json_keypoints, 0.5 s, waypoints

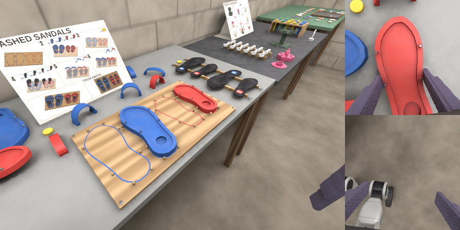R 339 -270 120, 0 0 -100, 0 -100 0, 128. L 225 568 46, 23 -13 -96, -49 -87 0, 76. Base. Camera 151 22 437, 72 20 -66, 26 -96 0
{"right": {"points": [339.2, -270.2, 240.2, 339.2, -196.2, 120.2, 339.2, -344.2, 120.2]}, "left": {"points": [197.5, 583.5, 161.7, 201.5, 526.6, 45.8, 248.7, 609.9, 46.1]}, "base": [0.0, 0.0, 0.000]}

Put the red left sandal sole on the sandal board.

{"right": {"points": [339.4, -270.4, 240.1, 339.3, -196.3, 120.2, 339.4, -344.3, 120.0]}, "left": {"points": [263.6, 499.1, 205.5, 285.5, 450.9, 89.8, 303.4, 533.3, 89.6]}, "base": [0.1, 0.0, 0.000]}
